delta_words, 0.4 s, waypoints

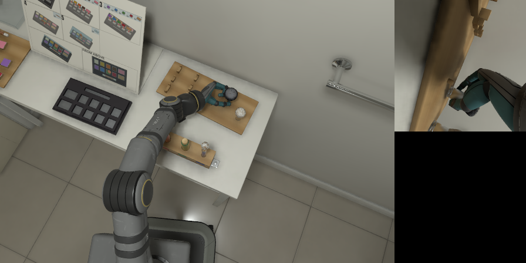R 102 918 391, 87 47 -15, 17 0 98, 12, tips 13 22 105, 13 57 105, 5 36 62. Camera 947, 0 96 29, 100 0 0

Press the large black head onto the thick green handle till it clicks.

R right 0 close 12t502523491i503477491m500500498
